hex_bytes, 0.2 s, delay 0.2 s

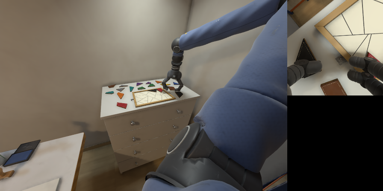R 238 394 728, -2 100 1, -93 -2 36, 50, tips 0 -37 161, 15 36 162, -15 36 162. Base. Head -51 32. Camera 433, 0 53 85, 100 0 0

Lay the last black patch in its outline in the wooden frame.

8436E584D804807632AB8800800800800800800800800800800800800800800
